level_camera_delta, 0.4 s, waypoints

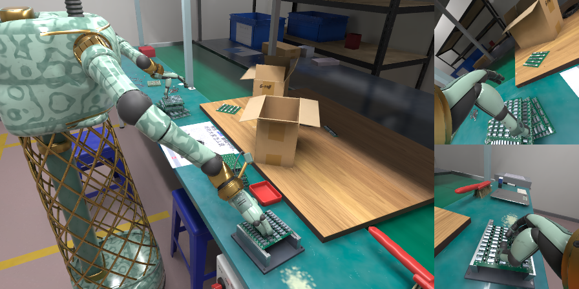R 122 523 511, 55 82 16, 28 0 -96, 5, tips 15 27 90, 15 53 91, 5 36 62. L -176 455 1242, 23 97 5, -69 20 -70, 81, tips 12 18 99, 18 -97 100, 4 -98 101. Camera 569, 0 50 86, 100 0 0

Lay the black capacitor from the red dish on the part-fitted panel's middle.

R495475504501500499501t499500500i500500500m500500500 L500500500t500499500i500500500m500500500
